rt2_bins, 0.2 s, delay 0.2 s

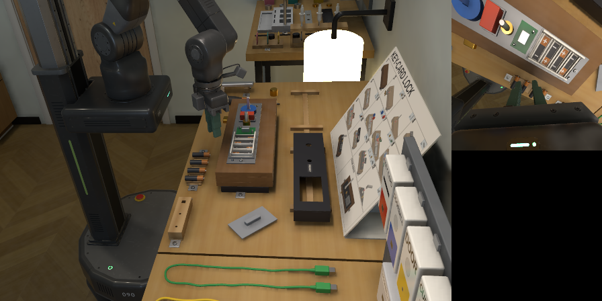R 383 -272 104, 1 -1 -100, 57 -82 1, 22. Camera 584 -1263 721, -14 81 -56, 99 12 -8

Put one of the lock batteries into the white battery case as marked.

0 116 132 114 130 128 90 204
